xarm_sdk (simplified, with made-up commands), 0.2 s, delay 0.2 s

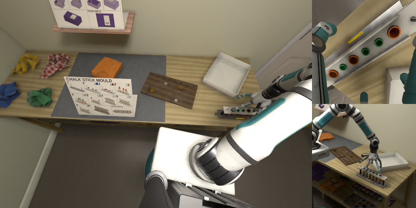R 467 -328 140, -2 0 -100, 99 13 -2, 150, tips 0 -81 147, 113 -36 129, 50 68 147, -49 68 147, -113 -37 129. Base. Head 12 64. Camera 3 197 895, 43 9 -90, 21 -98 0
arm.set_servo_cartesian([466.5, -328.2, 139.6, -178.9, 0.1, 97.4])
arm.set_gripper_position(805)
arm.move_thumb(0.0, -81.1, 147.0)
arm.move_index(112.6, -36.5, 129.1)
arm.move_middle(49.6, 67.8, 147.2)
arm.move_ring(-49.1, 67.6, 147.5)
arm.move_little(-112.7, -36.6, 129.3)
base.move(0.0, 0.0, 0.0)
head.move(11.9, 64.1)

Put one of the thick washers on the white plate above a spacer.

arm.set_servo_cartesian([468.7, -270.9, 142.1, -179.0, 0.1, 93.1])
arm.set_gripper_position(665)
arm.move_thumb(0.0, -71.4, 146.2)
arm.move_index(112.7, -36.3, 128.9)
arm.move_middle(39.5, 54.1, 146.3)
arm.move_ring(-39.2, 54.3, 146.7)
arm.move_little(-111.9, -36.6, 129.8)
head.move(11.9, 64.0)
